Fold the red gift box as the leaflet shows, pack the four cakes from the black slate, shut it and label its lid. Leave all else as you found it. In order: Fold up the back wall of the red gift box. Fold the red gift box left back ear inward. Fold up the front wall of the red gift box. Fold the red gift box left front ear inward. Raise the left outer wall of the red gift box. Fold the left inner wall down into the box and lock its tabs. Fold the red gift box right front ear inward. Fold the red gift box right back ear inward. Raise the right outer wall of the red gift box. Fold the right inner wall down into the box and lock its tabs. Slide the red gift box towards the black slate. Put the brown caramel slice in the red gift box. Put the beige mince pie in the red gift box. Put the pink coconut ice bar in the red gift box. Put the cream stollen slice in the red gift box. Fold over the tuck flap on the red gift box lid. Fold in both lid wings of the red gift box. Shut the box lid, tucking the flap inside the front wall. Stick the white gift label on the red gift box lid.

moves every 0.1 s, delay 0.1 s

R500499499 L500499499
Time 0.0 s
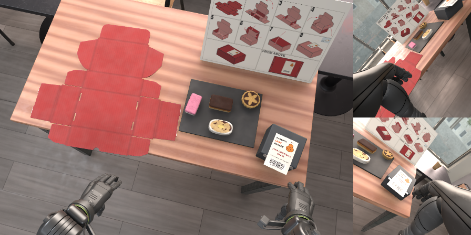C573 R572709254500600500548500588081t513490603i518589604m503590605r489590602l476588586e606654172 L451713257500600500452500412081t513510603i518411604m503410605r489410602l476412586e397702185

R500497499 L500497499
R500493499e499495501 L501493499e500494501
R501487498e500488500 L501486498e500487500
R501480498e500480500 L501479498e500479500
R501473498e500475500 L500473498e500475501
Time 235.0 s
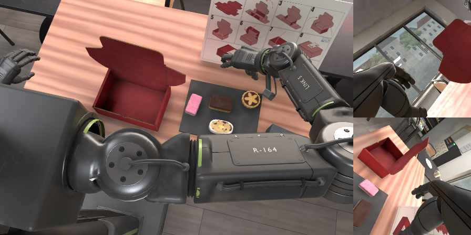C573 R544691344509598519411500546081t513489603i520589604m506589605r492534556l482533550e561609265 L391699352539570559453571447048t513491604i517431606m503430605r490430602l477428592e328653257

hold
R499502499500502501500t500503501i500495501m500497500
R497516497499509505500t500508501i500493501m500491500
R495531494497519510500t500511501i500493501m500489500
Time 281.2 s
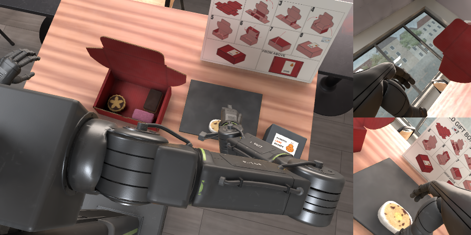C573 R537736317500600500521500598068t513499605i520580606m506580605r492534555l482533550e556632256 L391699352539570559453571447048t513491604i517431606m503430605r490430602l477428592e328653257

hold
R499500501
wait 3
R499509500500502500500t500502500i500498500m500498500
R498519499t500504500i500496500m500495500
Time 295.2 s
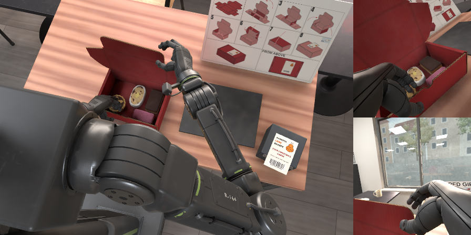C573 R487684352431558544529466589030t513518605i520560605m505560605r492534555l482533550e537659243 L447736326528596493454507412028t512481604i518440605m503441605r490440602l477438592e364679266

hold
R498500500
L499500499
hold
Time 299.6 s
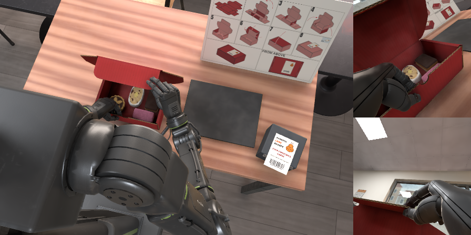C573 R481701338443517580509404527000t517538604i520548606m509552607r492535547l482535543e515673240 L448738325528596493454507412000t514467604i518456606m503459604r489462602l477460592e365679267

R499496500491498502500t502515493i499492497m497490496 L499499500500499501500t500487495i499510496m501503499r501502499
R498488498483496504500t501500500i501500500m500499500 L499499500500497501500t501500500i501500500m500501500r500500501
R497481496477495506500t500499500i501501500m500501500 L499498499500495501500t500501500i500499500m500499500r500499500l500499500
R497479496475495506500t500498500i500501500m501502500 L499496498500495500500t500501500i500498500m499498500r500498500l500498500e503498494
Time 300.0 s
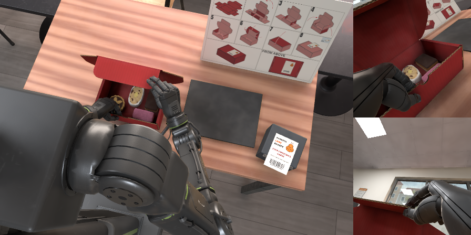C573 R480699337440524577511408537002t517537604i521549607m509552607r492535547l482535543e519669236 L448738325527596494455507411000t514469604i518455606m503458605r489461603l477460592e367679265

R498479500476497506500t500498500i500501500m501502500 L496485499500496500500t500501499i500498499m500497499r500497499l500497500e492498500
R500481504479498505500t500497500i499502500m501503500 L490473502500498499500t500502500i500497500m500497500r500497500l500496500
R503482504483499505500t498490501i500507499m499506499r500499503l500499503 L481467510499501494500t499508500i500490499m500489500r500489500l498487501
R506484501487500504500t497485500i500513497m497509498 L473468518497504486500t499513501i500486500m500486501r499479501l499481500
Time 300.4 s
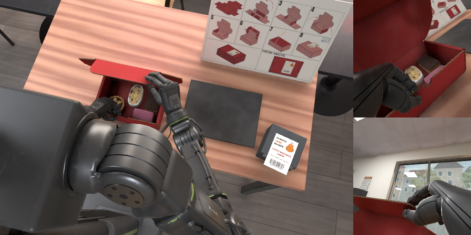C573 R480693337436538566515422560007t517534604i520552607m510555607r492535547l482535543e526662232 L447733325528596495459507409004t514471604i518452606m503455604r489458602l477457592e362678265

R510485493492500502500t497484500i500511498r500498504l500498505 L469475526495505476500t499513501i500486500m500485501r500483500
R515488487496500501500t497489500i499507499m497504499r500499505 L469481530492505468500t499508500i500491500m500490500
R522493484498501504500t498494500i499501501l500500502 L470486531491501463500m500494500r501495499l501494499
R529501486498503508500l500500501 L471489531490496461500
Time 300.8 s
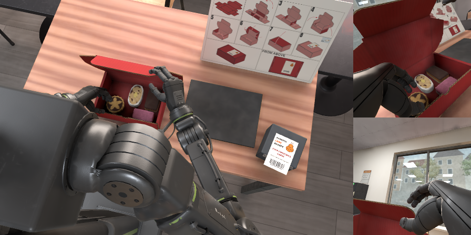C573 R484688334434543562517428567032t514518604i520563605m506563605r492533553l482533548e531656229 L438724333552584487456513411032t513483605i518438606m503439605r489440602l476439592e341672282

R533511492497506517500r500500502l501500502 L472490530490489461500
R534521499496508524500 L472490530490484462500
R531526504495510530500t500499500 L473490528492480464500
R529527507494511532500 L474490526494477466500
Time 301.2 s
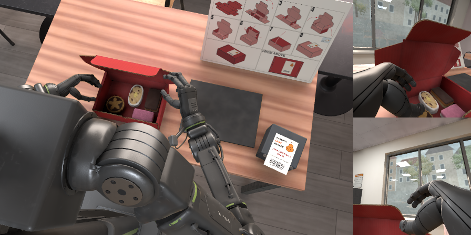C573 R494692332431532565535436568033t513517604i520562606m506563605r492533555l482533550e531656229 L431720343584553487474518405034t512484604i518437605m503438605r490438602l477436592e332665296

R526526508494511533500 L476490523497474468500
R525526508494512532500 L478491520499471470500
R524527510493512532500 L479491520501469472500
R525530512493511531500 L480491522503469474500
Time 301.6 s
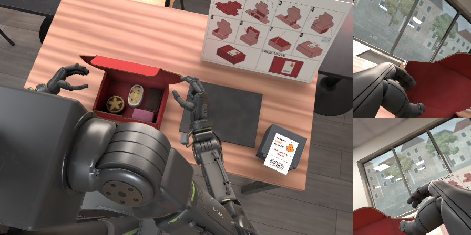C573 R503700335432510572563459566034t513516604i520562606m506563605r492533555l482533550e526663232 L423716352597519512509517402034t512484604i518437605m503438605r490438602l477436592e336669290

R526535517495509526500 L478487532504474480500
R525537521496506518500 L478485539503482487500
R518528518498504510500 L483488533502490493500
R509516511
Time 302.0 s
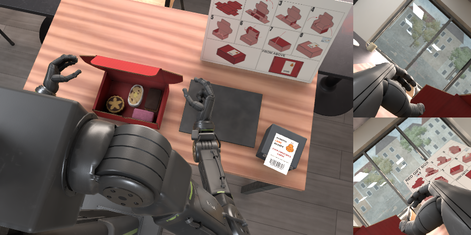C573 R512711341438495578578483561034t513516604i520562606m506563605r492533555l482533550e523669241 L416711363592497538538515409034t512484604i518437605m503438605r490438602l477436592e342673288

R503505504499501501500 L496497506
hold
R500499498
hold
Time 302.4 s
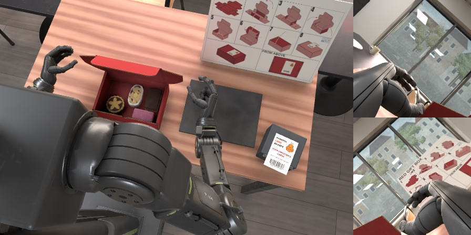C573 R514713343439495579579485560034t513516604i520562606m506563605r492533555l482533550e522670243 L414710366591495541541515410034t512484604i518437605m503438605r490438602l477436592e342673288

L500500500
hold
L501500500
hold
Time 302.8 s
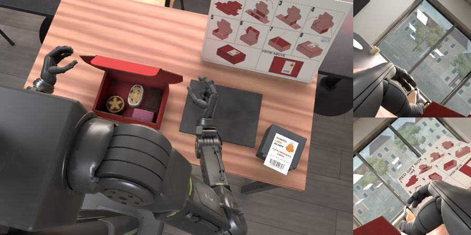C573 R514713343439495579579485560034t513516604i520562606m506563605r492533555l482533550e522670243 L414710367591496541541515410034t512484604i518437605m503438605r490438602l477436592e342673288

hold
hold
hold
R491500503 L509500498499499500500
R482500506499499500500 L518500495
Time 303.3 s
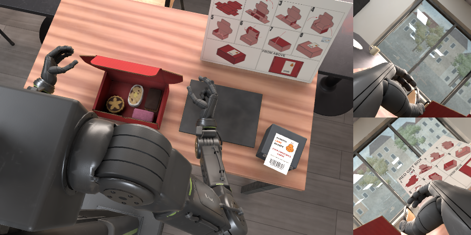C573 R514713343439495579579485560034t513516604i520562606m506563605r492533555l482533550e522670243 L415710366591496541541515410034t512484604i518437605m503438605r490438602l477436592e343673288

R475500508 L525499493499499500500
R473499508499499500500 L527499493499499500500
R472499508499499501500 L524499494499499500500
R473499508 L520499495
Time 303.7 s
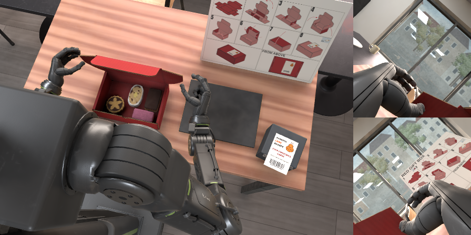C573 R506713346438496579578486561034t513516604i520562606m506563605r492533555l482533550e518672243 L423710365591496542542513410034t512484604i518437605m503438605r490438602l477436592e348676285

R481499506499499501500 L513499496
R489499503499499500500
L502500499
hold
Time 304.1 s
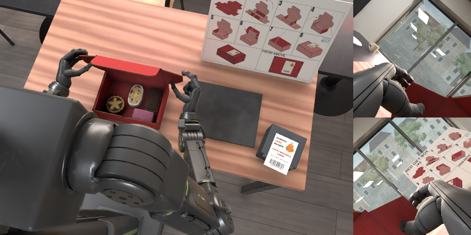C573 R500713348438496578578487562034t513516604i520562606m506563605r492533555l482533550e516673244 L427709364590496542543513410034t512484604i518437605m503438605r490438602l477436592e350677284

hold
hold
hold
L499499499
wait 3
R500500499t500505500i500494500m499495500 L499500499t500495500i500505500m500505500r500504500l500505500
L499500498
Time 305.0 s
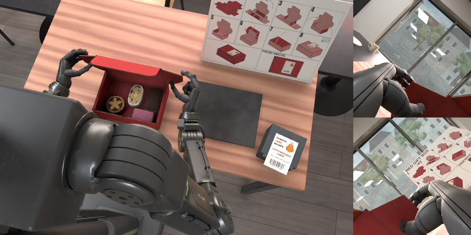C573 R500713348437496578578487562034t513516604i520562606m506563605r492533555l482533550e516673243 L427709364590496542542513410034t512484604i518437605m503438605r490438602l477436592e350677284

Ri500494500m500495500 Lt500495500i500505500r500504500l500505500
Rt500504500i500494499m500495500 L500500498500499500500t500496500i500505500m500505500r500504500l500505500
R500500498t500503500i500494500m500495500 Lt500497500i500505500m500505500r500504500l500505500
Rt500503500i500494500m500495500 Lt500497500i500505500r500504500l500505500
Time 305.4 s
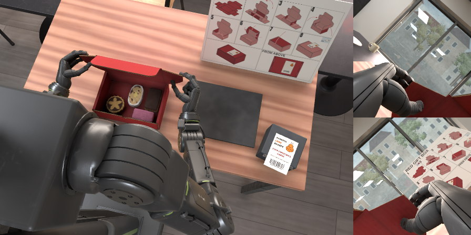C573 R500713347437496578578487562021t513522604i520554605m505556605r492533555l482533550e516673243 L427710363590496543543513411022t512478604i518444605m503444605r490443602l477442592e351677284

Rt500504500i500495500m500495500 Lt500496500i500505500m500505500r500504500l500505500
R499499498i500494500m500495500 L499499498i500505500m500505500r500504500l500505500
R498500496500502500500t500504500i500494500m500495500 L499500496499498500500t500496500i500505500m500505500r500504500l500503500
R497500493500504500500t500504500i500497500m500495500 L499500493499495499500t500496500i500506500m500505500r500504500l500499500
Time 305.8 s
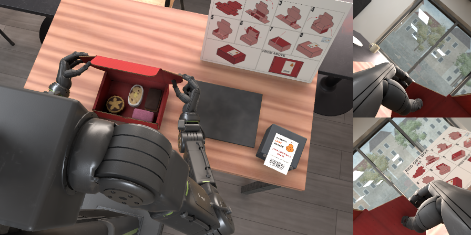C573 R500713347437496578578487562011t513526604i520548606m505550605r492533555l482533550e516673243 L427710363590497543543513411012t513474604i518450606m503450605r490448602l477448592e351677283

R495501489500508501500t499504500i500500499m500495500 L500501490499492499500t500496500i500506500m500505500r500504500
R493501486500511501500t499499500i500501499m500495500 L501501486500489499500t500501500i500506500m500505500r500504500
R490502485500513501500t500501500i500497499m500499500 L502501484499487499500t500499500i500502499r500505500
R488502485498515500500t501508498i499492498m500497498r499501499l500500499 L504502483499486499500t501490497i499506497m501501499r500508500
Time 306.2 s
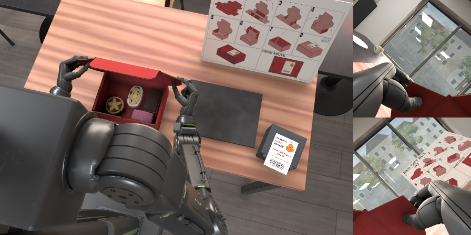C573 R499714344445496583583488555006t513528605i520548605m505545606r492533555l482533550e509674238 L427710360586496551551512415007t512474605i518453607m503456605r490452602l477447592e355678276

R485501485495516499500t502517494i498488496m499494495r500500498l500500498 L506502483497485501500t502480493i499510495m501502498l500501500
R483501486492517498500t503522491i497486495m499491494r500500497e445501475 L508501483496484502500t503474489i499512494m501503497
R482500488489517498500i497490496l500500498 L509501484494484503500t502477491i499509495r500503498
R481500490486516500500m500491495r500500498l501500498 L510500485492485503500t502481492i499509496m500505498r501507497l500501500
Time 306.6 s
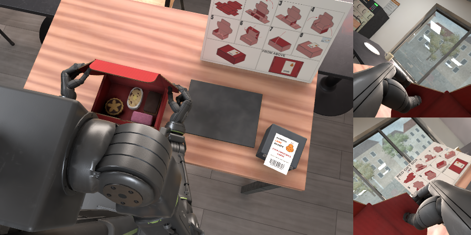C573 R495714339460502592591490540000t513532603i521543605m505544604r492533553l482533548e493675230 L428711355576499565565510425000t513468603i518457605m504456604r489456603l477447592e364678266

R481500493485515503500t502517493i496490496m500490495r500500498 L512500487491487501500t502483494i498511496r502508496
R480500495485513506500r500500498l500500498e435491489 L513501488490488500500i499511495m500507497r502508496
R480500498487511509500t502516493r500500498l500500498e442490495 L515501490490489497500t502483493l501501500e527496483
R480500500490509512500e451490499 L516501492490491495500e521498490
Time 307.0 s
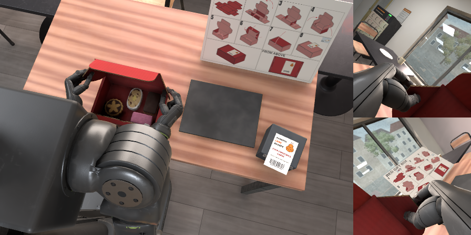C573 R490715337476516596597499525000t514533603i519543605m507544604r492533551l483533546e472672226 L431711351565507576576504435000t513468604i518458605m504457604r490457602l477448592e375677257

R481501502495508514500r500500498l500501498e466493502 L516501494492492493500i498509496m500504498r501505498e515500499
R481501504499506514500e481497504 L516501495494494492500e514501501
R485501504501504511500e492499503 L513501497496496493500e510501502
Rm497490495r499501499l500501499 Le506501501
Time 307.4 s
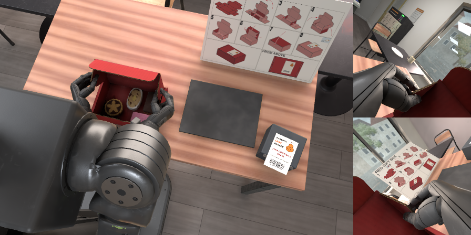C573 R485715337483518597598514515000t514532604i519544605m507546604r492533549l482534544e464671227 L434711349557509581582494443000t513468604i518456605m503455604r490456603l477449592e379677257

Lt501482492m501509496r501508496l500501500
hold
L506501500
Rt503515494r500501499
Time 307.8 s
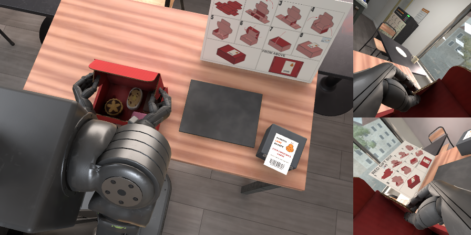C573 R484715337485517597598517512001t512533603i519546606m505548605r491534548l482535543e463671227 L435711349555509583583491445000t513468604i517456605m504454605r490455603l477450592e380677257

hold
Lt501483493l500501500
R494503499 L504502496500504499500
R492505492500497502500e514499492 L501505489
R490508486500497503500e523499488 L499508483501504498500
R490511484500497504500m499486494r500501499e529500489 L498511480501504497500
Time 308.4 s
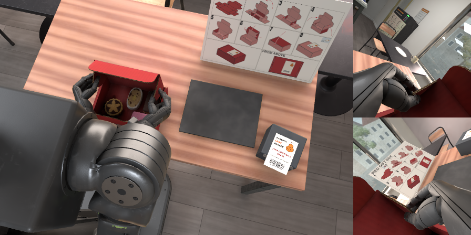C573 R483715335485517597598517512002t512533603i519546606m505548605r491535547l482535543e466670225 L434712347556508582583492445000t512468604i517456605m504454605r490455603l477451592e378677256

R491513485500497504500m499484492e530501492 L499513481501504497500
R492515488500496505500e529502495 L500515484500504497500
R494516491e526503498 L500516487500504497500t504484494m500511495r501510495l500501500
R495517492500495504500e524503500 L501517488500504498500
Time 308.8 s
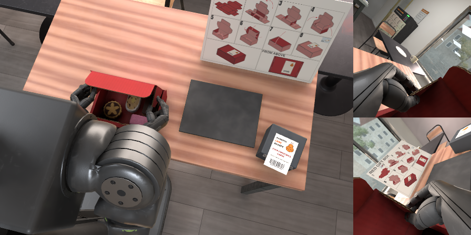C573 R482719330484515598597520513002t511533603i519546606m505549606r492536547l482535543e475671223 L433715341557504582582491443000t511467603i517455605m504453605r490454603l477451592e375677256

R495516493499496502500t504514494m499482490e521503501 L500517490500504499500
R496516494498496500500e518503502 L500517491500504501500
R497514496497497499500e513502502 L500514493
L501509496499503501500
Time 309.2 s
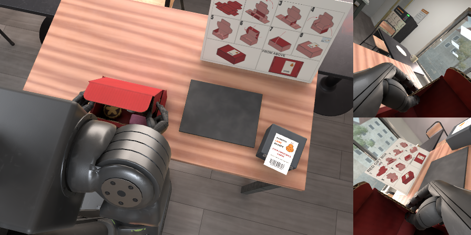C573 R481723327482514597597520515002t511533603i519546606m505549606r492536547l482535543e481672224 L431720338559502581581492442001t511468603i518455605m504453606r490454603l477452592e374677258

R498506500498497500500
hold
hold
R497502502 L503502500498502500500t505484494i499510496m500511494l500501500
